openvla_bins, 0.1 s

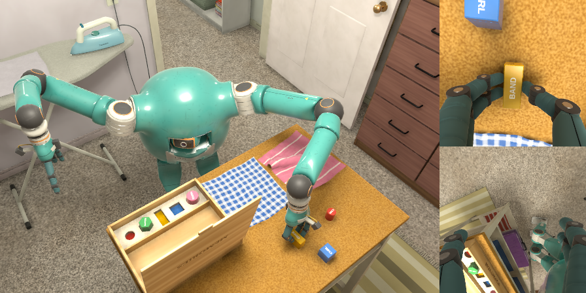R -537 87 1219, 4 74 67, -28 -64 72, 126, tips 0 -75 146, 12 74 147, -12 74 147. L 250 292 1216, 9 75 65, -77 47 -43, 23, tips 0 20 145, 12 -20 147, -12 -20 147. Base. Camera 1136, 0 -67 -74

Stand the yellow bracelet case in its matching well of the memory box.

128 128 128 128 128 128 255 128 128 128 128 128 128 128 128 128 128 121 120 128 128 128 13 128 127 127 128 128 128 128 128 128 128 128 128
